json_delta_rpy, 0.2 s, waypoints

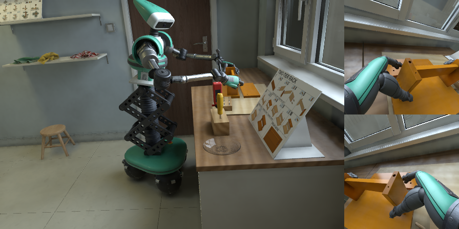R 599 -143 841, 0 81 -59, 100 -1 0, 90, tips 15 -6 125, 24 99 126, 7 100 126, -10 40 66, -22 39 60. L 600 138 846, 1 -81 -59, -100 0 -1, 85, tips 15 1 126, 23 -98 127, 6 -100 126, -10 -40 66, -21 -39 59. Base. Camera 501 -1820 1291, -18 92 -36, 98 16 -9

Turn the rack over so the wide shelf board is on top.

{"right": {"position": {"x": 0.1, "y": 0.4, "z": -0.4}, "rotation": {"roll": 0.6, "pitch": 0.0, "yaw": 0.4}, "grip": 0.54, "thumb": {"thumb_x": 0.1, "thumb_y": 16.8, "thumb_z": -0.1}, "index": {"index_x": -0.1, "index_y": -18.8, "index_z": -0.3}, "middle": {"middle_x": -0.1, "middle_y": -20.7, "middle_z": -0.3}, "ring": {"ring_x": -0.3, "ring_y": -0.6, "ring_z": -0.1}, "little": {"little_x": 1.0, "little_y": -0.2, "little_z": -0.7}}, "left": {"position": {"x": -0.1, "y": -6.7, "z": -5.4}, "rotation": {"roll": -0.5, "pitch": 0.4, "yaw": 0.0}, "grip": 0.97, "thumb": {"thumb_x": 0.0, "thumb_y": 6.0, "thumb_z": -1.0}, "index": {"index_x": 0.0, "index_y": -2.5, "index_z": -0.4}, "middle": {"middle_x": 0.0, "middle_y": -2.0, "middle_z": 0.0}, "ring": {"ring_x": 0.0, "ring_y": 0.0, "ring_z": 1.0}, "little": {"little_x": 0.0, "little_y": 0.0, "little_z": 1.0}}, "base": {"forward": 0.1, "left": 0.0, "turn_left": 0.0}}
